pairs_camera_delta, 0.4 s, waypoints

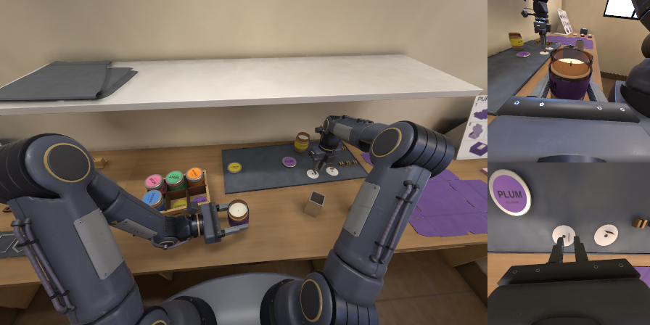R 328 23 787, 0 69 73, 97 -17 16, 20. L -10 172 569, 95 -11 30, 29 69 -66, 66. Base. Head -8 46. Camera 635, 0 -69 -73

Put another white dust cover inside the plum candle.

R: position x=+0 y=+5 z=+2 rotation rx=-0.1 ry=+3.8 rz=+4.0 | L: position x=+0 y=+0 z=+0 rotation rx=+0.1 ry=+0.1 rz=-0.1 grip=-10 | base forward=+0 left=+0 turn_left=+0.0 | head pan=+0.1 tilt=+0.0
